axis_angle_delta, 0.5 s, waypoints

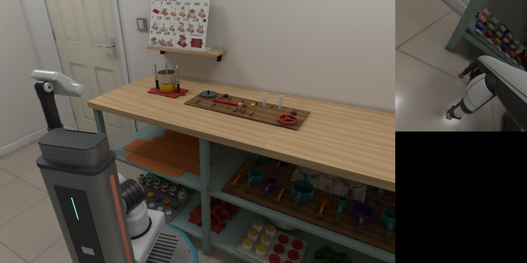R 354 406 42, -2 1 -100, 92 -40 -2, 89, tips 21 -9 176, 21 141 178, 9 62 105, -14 57 94, -30 56 84. Base. Camera -795 -582 1495, 84 25 -48, 27 -96 -3

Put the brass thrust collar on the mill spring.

position: 1.1 -0.5 0.0; gripper: 5.5; thumb: 0.0 2.5 0.0; index: 0.0 -2.3 0.0; middle: 0.0 0.0 0.0; ring: 0.0 0.0 0.0; little: 0.0 0.0 0.0
